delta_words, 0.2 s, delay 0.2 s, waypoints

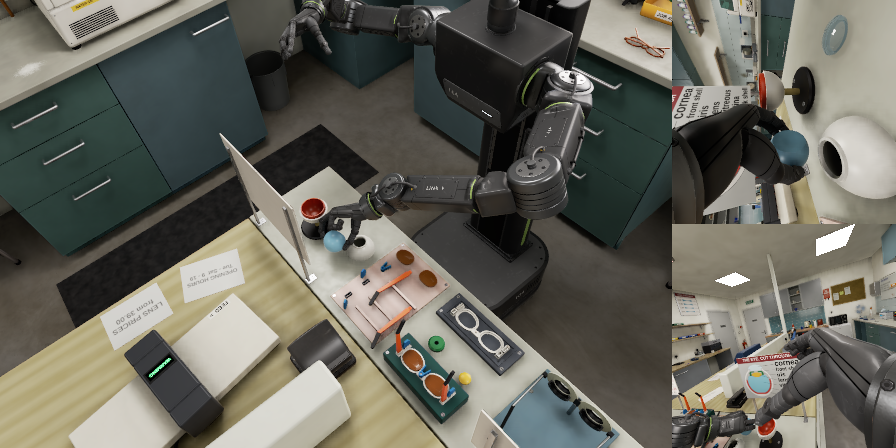R -149 663 1009, 23 42 -88, -82 -39 -40, 81, tips 13 -10 103, 18 89 104, 3 90 105, -11 90 102, -24 88 86. L -126 966 688, -47 71 -52, 79 8 -60, 46, tips 13 -10 104, 20 -69 105, 5 -70 105, -9 -35 47, -18 -35 43. Base. Camera 1021, -10 79 60, 99 13 0

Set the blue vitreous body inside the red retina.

R right 1 tipaway 0 L left 1 up 6 near 1 tipaway 10 ccw 6 tipleft 3 close 15t500488499i500505500m500507499r500500500l501501501 B499500500
